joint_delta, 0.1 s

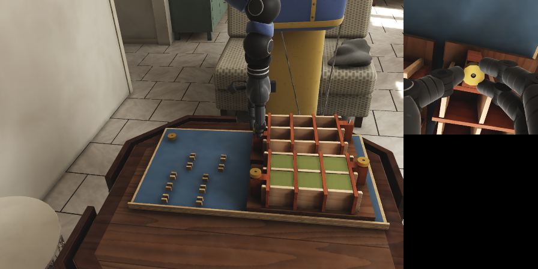R joints 109 26 -125 92 -63 16 -32, 840 -165 869, 0 1 -100, -99 -11 0, 16, tips 0 -20 175, 15 19 177, -15 19 177. Torso joints 652. Camera 1769 -151 1493, -81 -16 -57, -14 99 -8

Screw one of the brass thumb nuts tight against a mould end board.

R500500500501500500500485t500516493i500489496m500488496
